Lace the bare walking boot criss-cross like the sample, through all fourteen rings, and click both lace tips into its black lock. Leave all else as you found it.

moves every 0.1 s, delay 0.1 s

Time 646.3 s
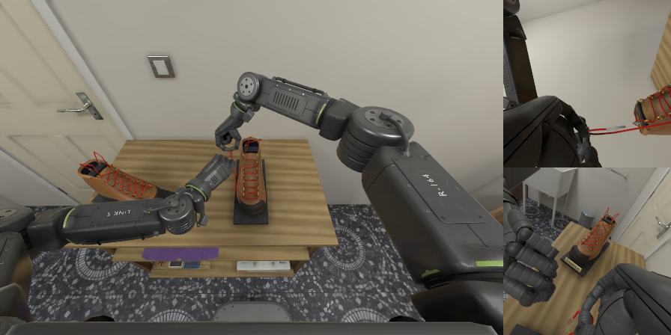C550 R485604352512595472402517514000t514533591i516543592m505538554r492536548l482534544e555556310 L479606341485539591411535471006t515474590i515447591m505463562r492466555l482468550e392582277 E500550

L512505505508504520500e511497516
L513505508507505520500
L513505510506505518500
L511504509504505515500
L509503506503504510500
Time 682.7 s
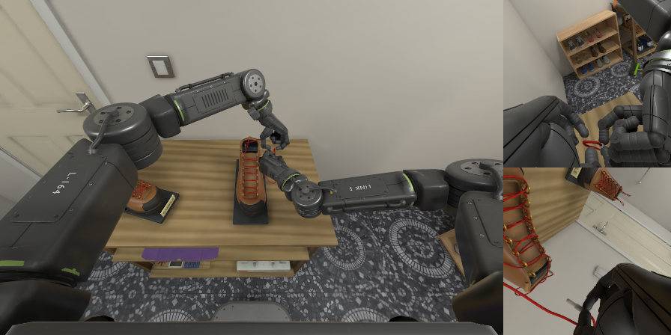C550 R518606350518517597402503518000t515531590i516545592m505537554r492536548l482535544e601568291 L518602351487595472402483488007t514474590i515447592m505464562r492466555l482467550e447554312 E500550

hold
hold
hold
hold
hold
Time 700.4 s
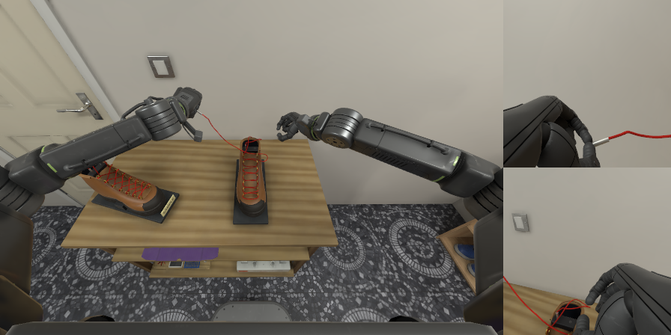C550 R521593360433573511505489599006t514526591i515553592m505537562r492533556l482533550e609566285 L458579376484578561460551424000t514468591i516456592m505463555r491465549l482466545e394565288 E500550

R491491496496498505500 L468462499
R493493497497499504500 L476472498
R495495498498499503500 L484481499
R497497498 L492490499
hold
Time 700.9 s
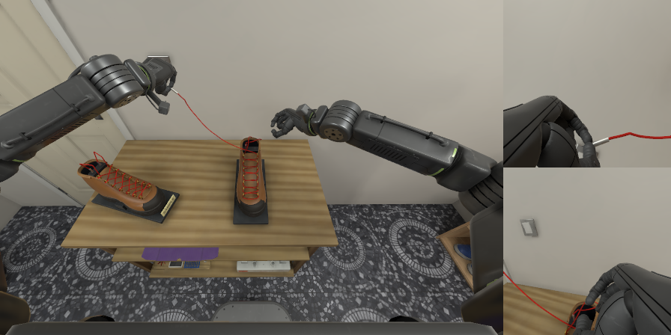C550 R517589359427568505503495600006t514526591i515553592m505537562r492533556l482533550e608565287 L445563377483579558459548423000t514468591i516456592m505463555r491465549l482466545e389556283 E500550

hold
hold
hold
hold
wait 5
L511506495503498499500
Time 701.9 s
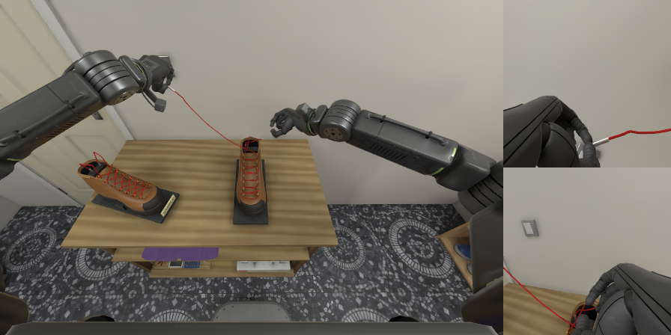C550 R516588359427568505503496600006t514526591i515553592m505537562r492533555l482533550e607565286 L444563377483579558459548423000t514468591i516456592m505463555r491465549l482466545e388556283 E500550

L522514492506496498500
L534523488509493496500
L542528485511492495500
L546531483512492494500e524532518
L547532483513493494500e527533518
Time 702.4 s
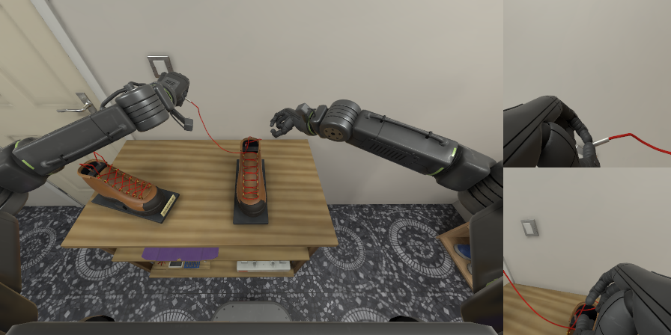C550 R516588359427568505503496600006t514526591i515553592m505537562r492533555l482533550e607565287 L456571373481573565468558425000t514468591i516456592m505463555r491465549l482466545e392563286 E500550

L544530484512498494500
L540528485511503495500
L534525486510510495500
R498500499 L530523487510515496500
R492506499e494502505 L528521488509519496500
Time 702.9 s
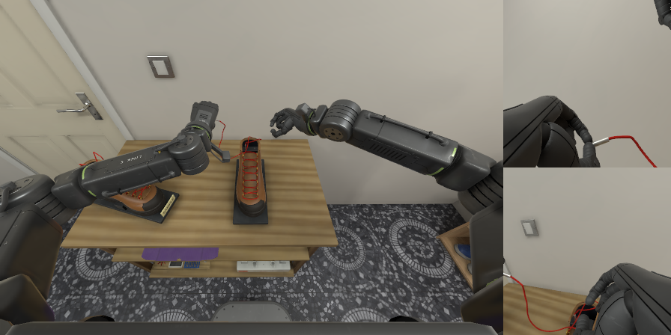C550 R516588359427568505503496600006t514526591i515553592m505537562r492533555l482533550e607565286 L474584367490562577472573437000t514468591i516456592m505463555r491465549l482466545e401577290 E500550

R484513499e490506508 L527521489509520497500
R478518499 L526521490508520497500
R475519499 L526521490508520496500
R474516499 L524519491507519496500e503514493
R475511499 L521516491507516497500
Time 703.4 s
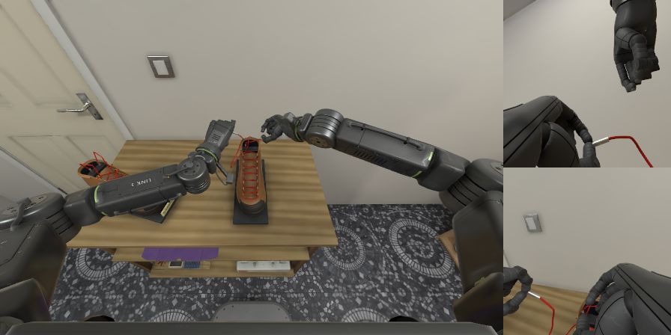C550 R509595360427568505502496600006t514526591i515553592m505537562r492533555l482533550e603568290 L488593362517551584461582458000t514468591i516456592m505463555r491465549l482466545e401585286 E500550

R478507499 L516512493505512498500
R482505499 L511508495503508499500
R487504499 L505504497
R491502499 L502501498501502500500
hold
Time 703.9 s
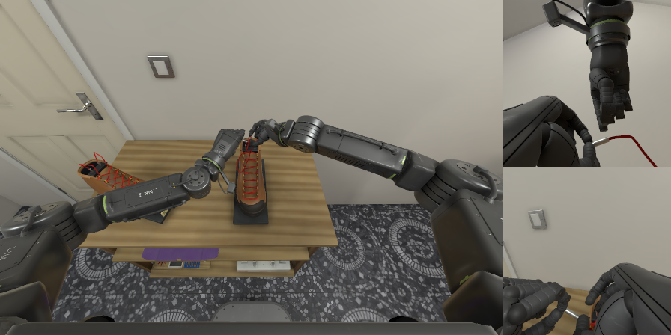C550 R500598360427568505502496600006t514526591i515553592m505537562r492533555l482533550e596573294 L494597360531546583457585469000t514468591i516456592m505463555r491465549l482466545e403589284 E500550

hold
hold
hold
hold
hold
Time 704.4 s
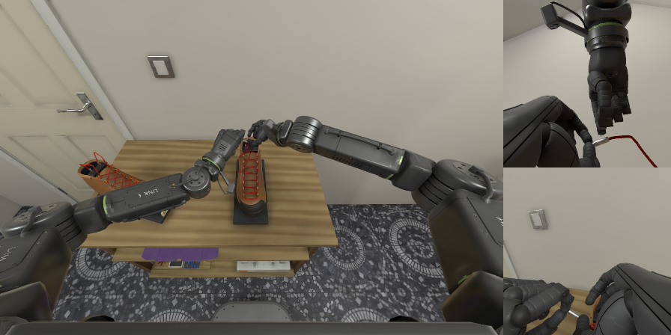C550 R499598360427568505503496600006t514526591i515553592m505537562r492533555l482533550e595573294 L494597360531546583457585469000t514468591i516456592m505463555r491465549l482466545e403590284 E500550

L499498499
hold
hold
hold
R498501498
R496503498500500499500
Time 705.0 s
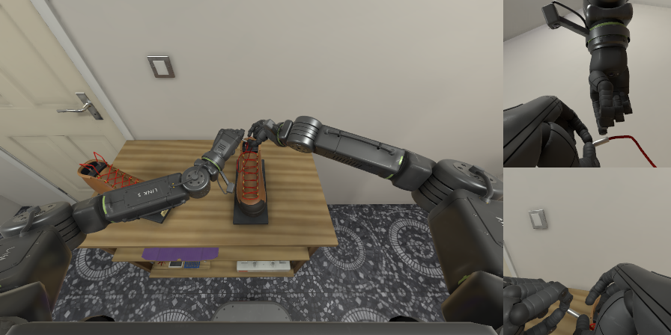C550 R499598360427568505503496600006t514526591i515553592m505537562r492533556l482533550e595573294 L494597360531546583457585469000t514468591i516456592m505463555r491465549l482466545e402589284 E500550

R494505498
R494505499500500498500 L500500499
R495504499
R496503499
hold
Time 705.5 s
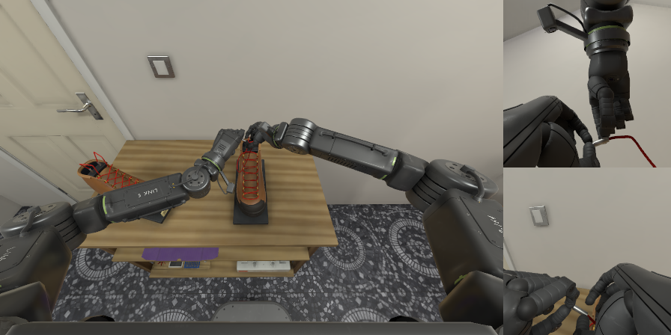C550 R497601360428569505502496600006t514526591i515553592m505537562r492533555l482533550e593574295 L494597360531546583457585469000t514468591i516456592m505463555r491465549l482466545e402589284 E500550

R499500498
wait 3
Rt500504500i500495500
hold
Rt500504500i500495500
Ri500495500
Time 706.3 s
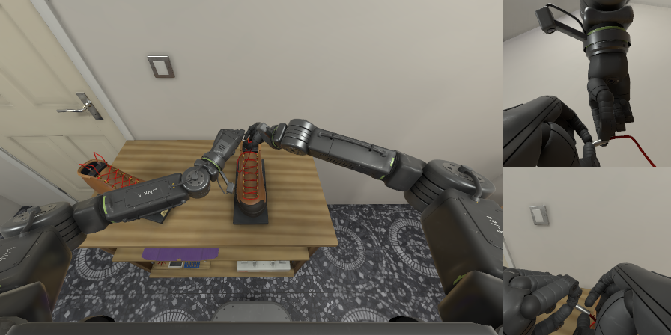C550 R497601360428569505502496600002t514529591i515550592m505537562r492533555l482533550e593574295 L494597360531546583457585469000t514468591i516456592m505463555r491465549l482466545e402589284 E500550

Rt500502500i500495500
Rt500503500i501495500
Rt500500499i500499499
Rt501502498i501497497m500500499r500501499l500500499
Rt501503497i501496496m500500497r500500497l500500498 Lt500497498i501504497r500500499l500500499
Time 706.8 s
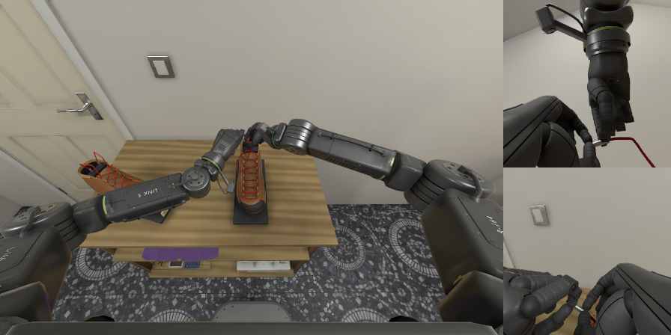C550 R497601360428569505502496600000t514531591i516545593m505537562r492533555l482533550e593574295 L494597360531546583457585469000t514468591i516456592m505463555r491465549l482466545e402589284 E500550

Rt501504498i501496498 Lt500498499i501503497r501500500l501500500
Rm500500497l500500498 Lm500500501r500500501l500500501
Rm500500497r500500498l500500498 Lt500498499m500500502
Rr500500498 Li500503498
Rm500500497r500500498l501501498
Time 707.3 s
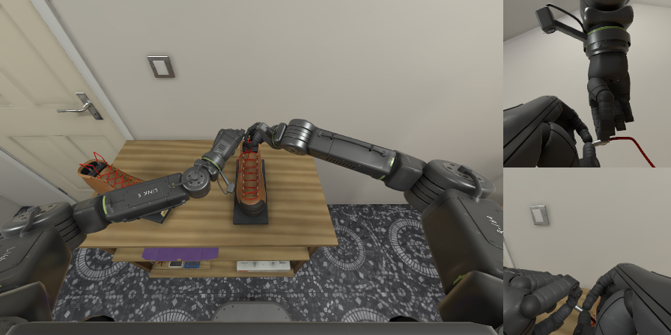C550 R497601360428569505502496600000t515531590i516545591m505537558r492533552l482533547e593574295 L494597360531546583457585469000t514468590i516456592m505463556r492465550l482466545e402589284 E500550

hold
Rm500500498r500501498l500501498
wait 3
Rm500501499r499501499
hold
hold
Lr500500501
Lt500497499
Lt500499499i500502499
Lt501500500i500501500r500500499
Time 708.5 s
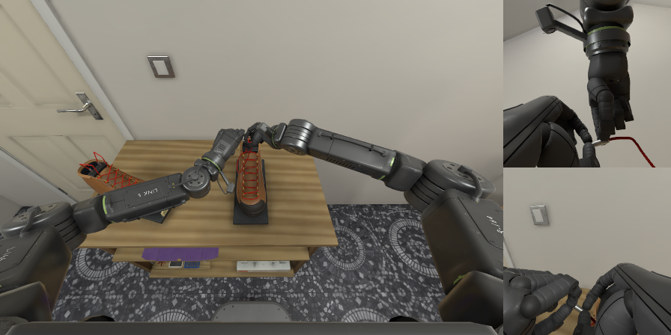C550 R497601360428569505502496600000t515531590i516545591m505538554r491535548l482534544e593574295 L494597360531546583457585469000t514468590i516456592m505463556r491465551l482466545e402589284 E500550

Lt500501500i500499500r500500499
Lt500502500i500498500
Lt500503500i500497500
Lt500506500i499492500m500500501r500500501l500500501
Lm500500502r500500502l501501502
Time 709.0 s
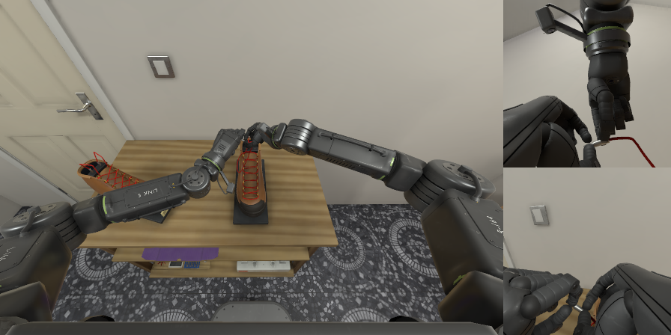C550 R497601360428569505502496600000t515531590i516545591m505538554r491535548l482534544e593574295 L494597360531546583457585469000t514471590i516454592m505463557r491465550l482466545e402589284 E500550

Lt500502500l501501503
Lm500500502r500500502l501501502
Lm500500502l500501502
Lr500500502
Lm500500502l500500502
hold
Lr500501501
Lm500500501
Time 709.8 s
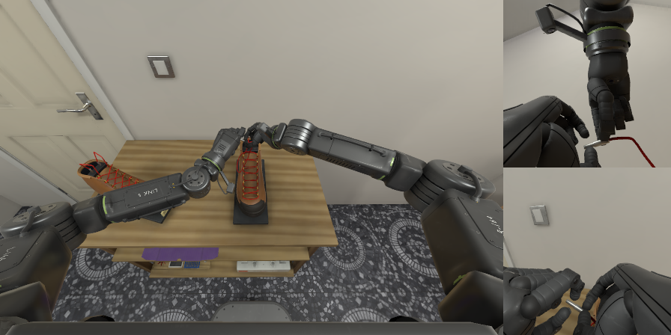C550 R497601360428569505502496600000t515531590i516545591m505538554r491535548l482534544e593574295 L494597360531546583457585469006t514474590i515447592m505463561r492466555l482467550e402589284 E500550

hold
R504500499 L500498498r500500501
R510500499501499499500 L498497497
R516498500502499498500 L496496496
R519495501504498497500 L495496495
R519491504506497495500e512485497 L495495495
R516486507510495492500 L494495494499500499500
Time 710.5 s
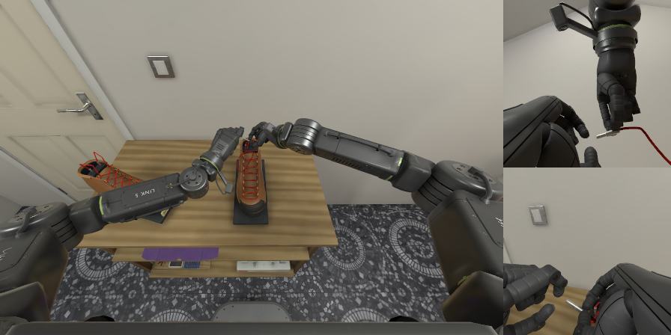C550 R501601360430571505501494600000t515531590i516545591m505538554r491535548l482534544e596573294 L493596360531546583457585469006t514474590i515447592m505463562r492466556l482467550e401589283 E500550

R513482510512494489500 L492495495498499499500
R510479512514493487500 L489496496497499498500
R508478512515493486500 L488497498496499497500
R508477512516492486500 L486498499495499497500
R508477511516492486500 L485499501494498496500
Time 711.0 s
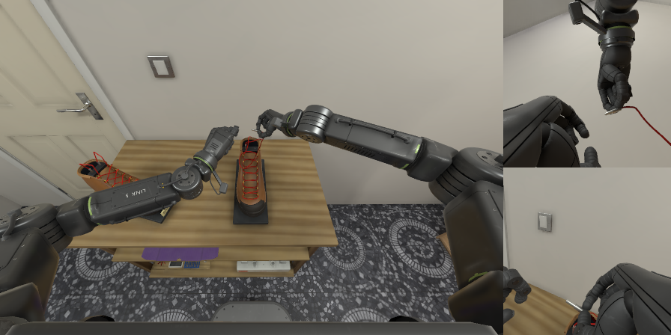C550 R508593365441580513489476597000t515531590i516545591m505538554r491535548l482534544e599565294 L489594358531548582460585466006t514474590i515447592m505463562r492466556l482467550e398587281 E500550

R508477512516492486500 L483499503492497495500
R508477512516493486500 L482501504491497494500
R507478512516493486500 L481502505490497494500e491489497
R507478511516493486500 L481503505490497494500
R507478511516492486500 L482503506490496494500
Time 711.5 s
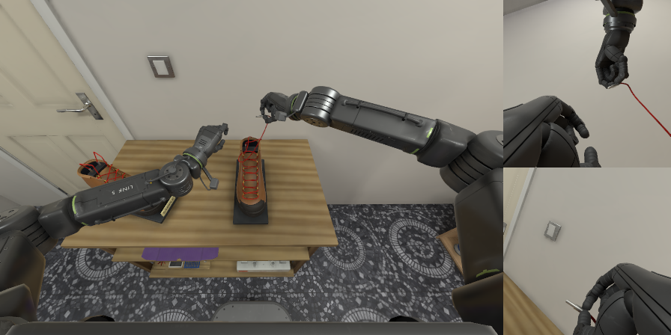C550 R512584371458586528471458586000t515531590i516545591m505538554r491535548l482534544e599557295 L481595360532555577468583454006t514474590i515447592m505463562r492466556l482467550e393584278 E500550

R508477512516492486500 L483504506489496494500
R508478512516492486500e497479502 L485507507489496494500
R508479511516493486500 L487509507489496493500
R509480511516493486500 L490511507490496493500
R509484510515493486500 L493513506489497494500
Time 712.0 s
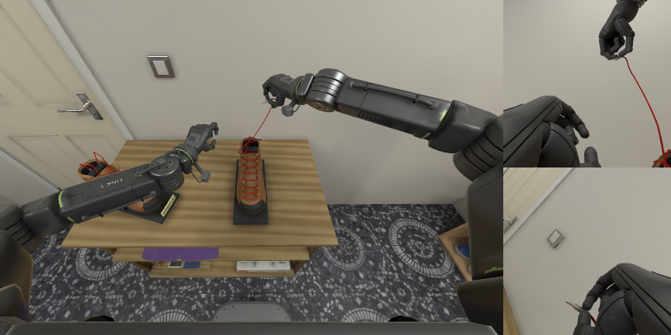C550 R515574378473585545451448569000t515531590i516545591m505538554r491535548l482534544e599549296 L474598363534564568478576439006t514474590i515447592m505463562r492466556l482467550e391580277 E500550

R509490508515492487500 L496515506489497494500
R509498506516492486500 L498517506489497494500
R509505505516492486500 L500518506489496493500
R510510504516493486500 L500519507489496494500
R510513503516493486500 L501519507490496494500
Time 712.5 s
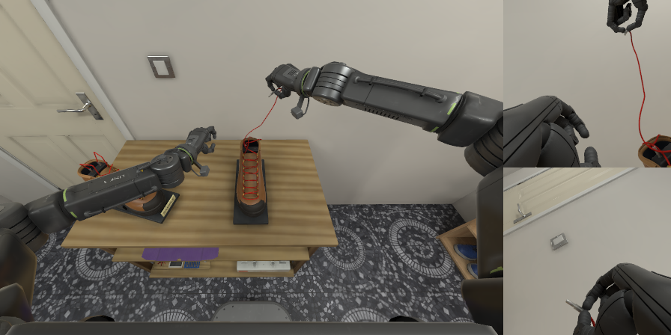C550 R520571383484577562431446549000t515531590i516545591m505538554r491535548l482534544e599545295 L472606366538572558489566426006t514474590i515447592m505463562r492466556l482467550e392581279 E500550

R510514502516492486500 L501519507490497494500
R510514503515492486500 L501519506489496493500e507500509
R510514503515492486500 L500519506489496493500
R510514503515492487500 L500519507489496494500
R509516503516492487500 L500520507489497494500
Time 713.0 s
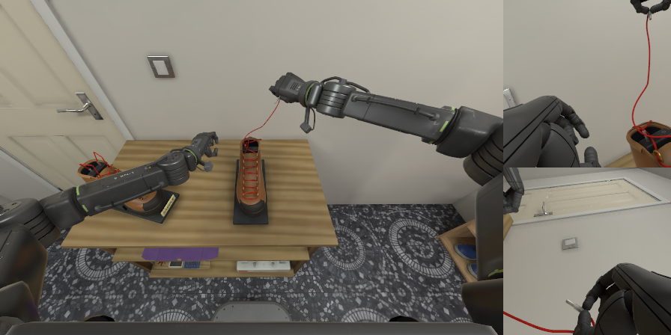C550 R524576385491563577416454528000t515531590i516545591m505538554r491535548l482534544e601550293 L472615369542577548500553415006t514474590i515447592m505463562r492466556l482467550e395582282 E500550

R508517503516493486500 L501520507489497494500
R505521503516493486500 L501520506489496493500
R501527503516493486500 L500519506490496493500
R494537503516492486500 L500519506490496494500
R488546503516492486500 L500519507490497494500
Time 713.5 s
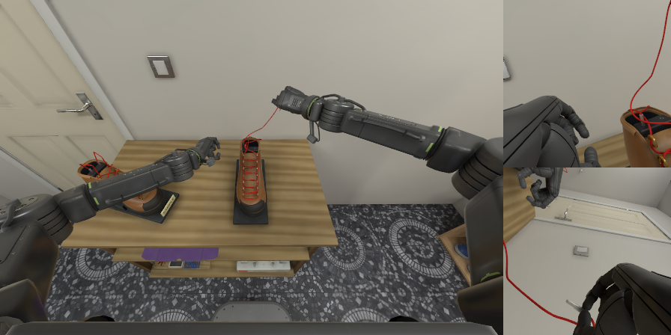C550 R527585387493544590405470508000t515531590i516545591m505538554r491535548l482534544e602560292 L473624373548579537509537408006t514474590i515447592m505463562r492466556l482467550e399584285 E500550

R482550502515493487500 L501520507489497494500
R479551501514494488500 L501520507489497494500
R476546498511495490500 L502520507490497494500
R474540494508496493500 L503520507491497494500
R473532491505498496500 L506521506492497495500
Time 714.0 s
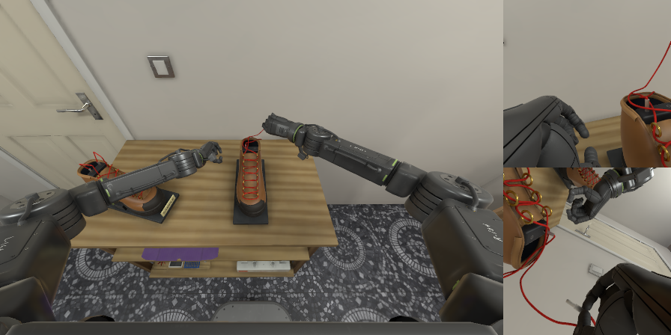C550 R520605389490525596401489492000t515531590i516545591m505538554r491535548l482534544e593581292 L473634376554580526517520404006t514474590i515447592m505463562r492466556l482467550e404584288 E500550

R472526488 L508521506493497496500e518503512
R474521488501500499500 L510520505495498497500e519503512
R478519490 L511519505496498498500e519505510
R485516493 L510517504497499499500
R492515495t501505498i500497499 L509514503
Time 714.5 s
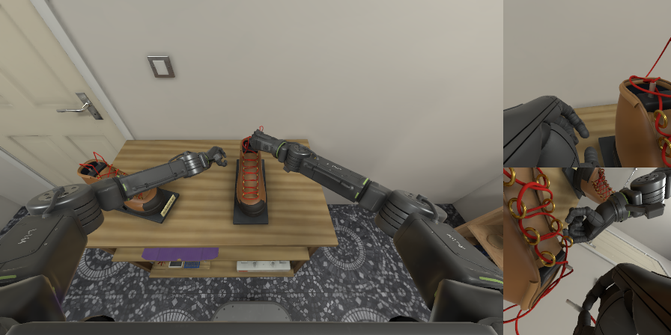C550 R508618385489521597401494490000t515531590i516545591m505538554r491535548l482534544e584594290 L477643379559578520521509403006t514474590i515447592m505463562r492466556l482467550e411586292 E500550

R497511497 L508510502
R499507498 L507508501
R500503498 L506506500
hold
R500500499
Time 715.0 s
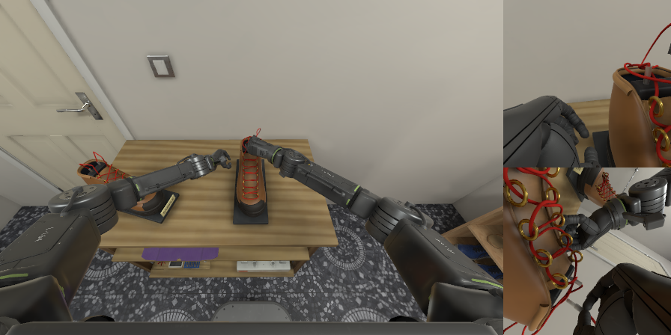C550 R506622384489521597401494490000t515531590i516545592m506538554r491535548l482534544e580598289 L481649380559579519521507403006t514474590i515447592m505463562r492466556l482467550e416589294 E500550

hold
L500499499
hold
hold
hold
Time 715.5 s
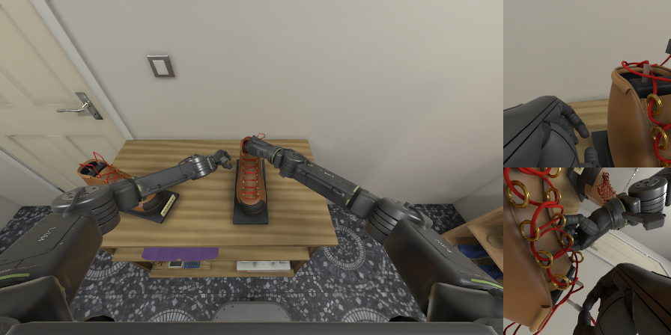C550 R506623384489521597401494490000t515531590i516545592m506538554r491535548l482534544e580598289 L481649380559579519522508403006t514474590i515447592m505463562r492466556l482467550e417589294 E500550

hold
hold
hold
hold
hold
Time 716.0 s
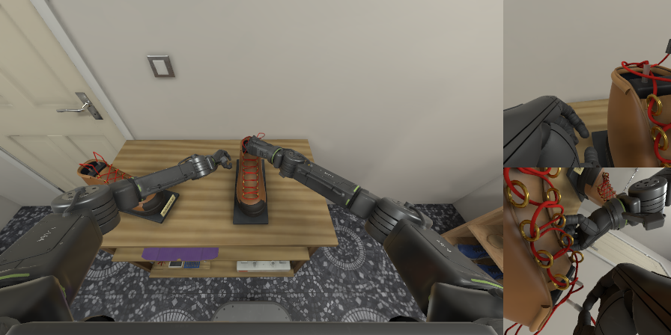C550 R506623384489521597401494490000t515531590i516545592m506538554r491535548l482534544e580598289 L481649380559579519522508403006t514474590i515447592m505463562r492466556l482467550e417589294 E500550

R500500499500500499500
R500501499499500497500
R500502499499500496500
R500502499499500495500
R500501499499500496500
R500501499499500497500
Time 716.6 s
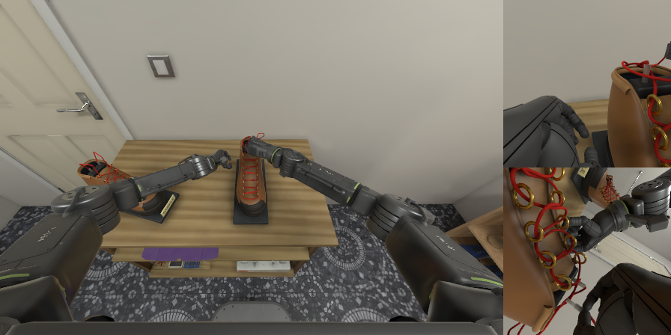C550 R505624385490523597401498490000t515531590i516545592m506538554r491535548l482534544e581595290 L481649380559579519522508403006t514474590i515447592m505463562r492466556l482467550e417589294 E500550

hold
R500500499500500499500
hold
hold
R501500498500500501500
R501501498
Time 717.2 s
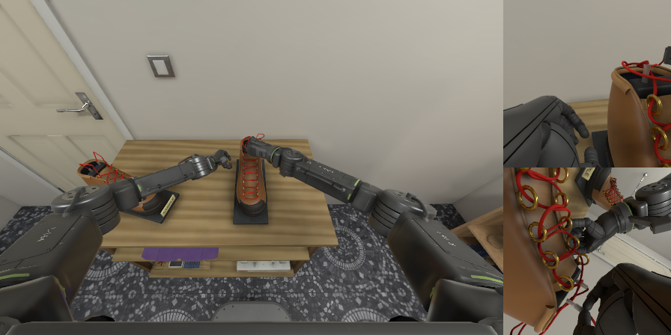C550 R505624385491524597400501490000t515531590i516545592m506538554r491535548l482534544e581594291 L481649380559579519522508403006t514474590i515447592m505463562r492466556l482467550e417589294 E500550

R501502499501500502500
R501502499
R501502499
R500502499
R500502499
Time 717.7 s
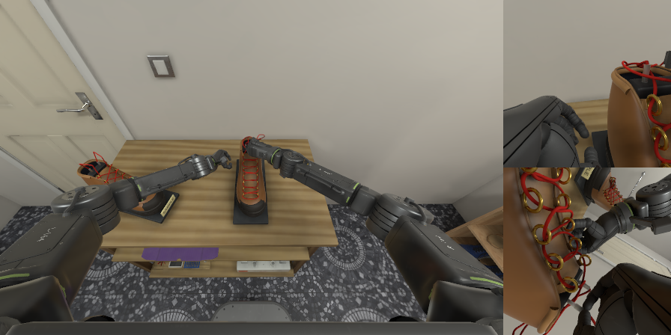C550 R506625385490523597400499490000t515531590i516545592m506538554r491535548l482534544e580596290 L481649380559579519522508403006t514474590i515447592m505463562r492466556l482467550e417589294 E500550

hold
hold
hold
Rt501505497i501494497
Rt502511493i502489493m500499501
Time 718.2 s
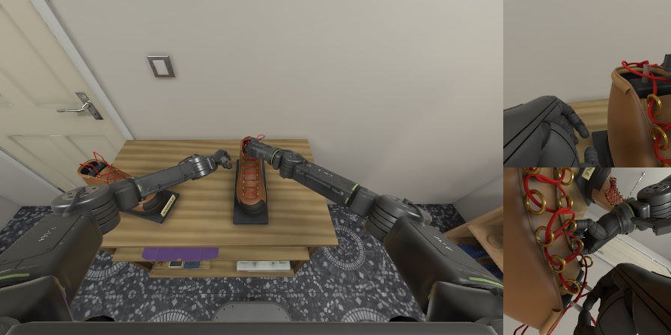C550 R506626385490523597400499490000t515531590i516545592m506538554r491535548l482534544e580596290 L481649380559579519522508403006t514474590i515447592m505463562r492466556l482467550e417589294 E500550

R500500499t503518488i504484487
R500501499t503519487i504483486m500500499r500501499
R501502499t503518489i504483488l500501499
R501503498t502515491i503486491
R500503499t503517489i504484489
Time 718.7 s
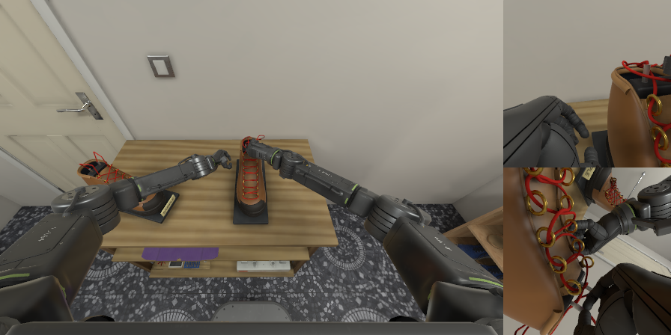C550 R506626385490523597400499490000t515532590i516545592m506537554r491536548l482534544e580597290 L481649380559579519522508403006t514474590i515447592m505463562r492466556l482467550e417589294 E500550

R500504499t503518487i504483486
R500505499t504519487i505482486r500500499
hold
R501503499
hold
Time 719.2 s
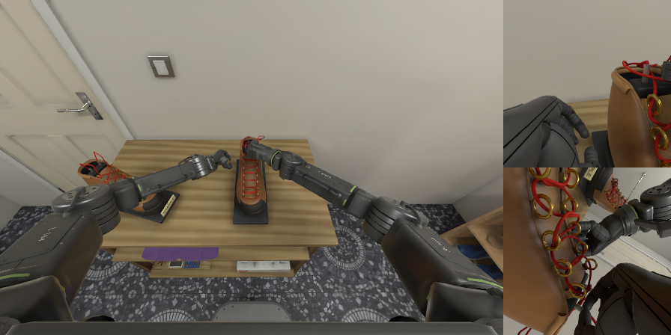C550 R506628385490523597400499490000t515532591i516544592m506538553r491536547l482535543e579598289 L481649381559579519522508403006t514474590i515447592m505463562r492466556l482467550e417589294 E500550

R501499498
R500498498
R500497499
hold
hold
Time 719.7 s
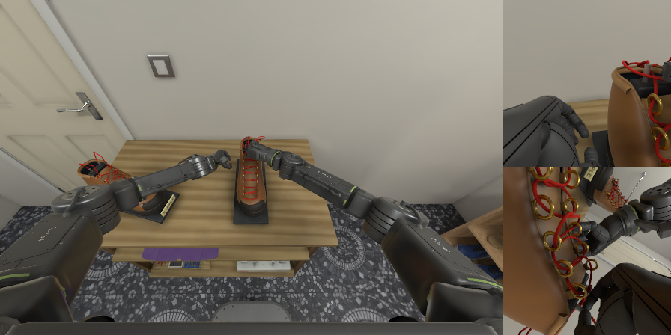C550 R506628385490523597400499490000t515532591i516544592m506538553r491536547l482535543e579598289 L481649380559579519522507403006t514474590i515447592m505463562r492466556l482467550e417589294 E500550

hold
R501498498t501510494i502490494
Rt499500500i500499500
Rt500499500i500501500
Rt500498500i500502500
Rt500498500i500502500
